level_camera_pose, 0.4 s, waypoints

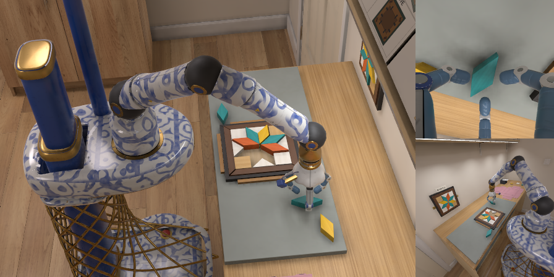R 191 1382 1110, 0 100 1, 4 -1 100, 47, tips 0 -31 133, 27 16 133, -27 16 133. Base. Camera 2230, -5 71 70, 100 7 0
R548845527500600501504499600047t500500500i500500500m500500500 B500500500

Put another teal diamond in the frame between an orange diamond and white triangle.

R548846527500600500505500600047t500499499
